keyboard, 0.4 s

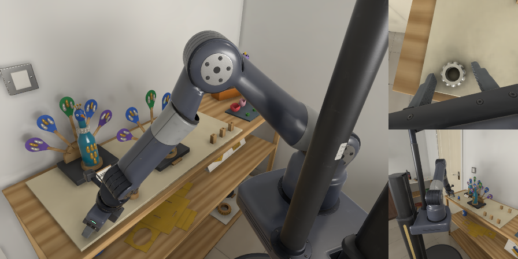R -269 598 458, -49 86 14, 28 0 96, 66. Base. Camera 625, 1 52 85, 100 -2 0

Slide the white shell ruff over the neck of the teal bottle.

> f1 w1 x29
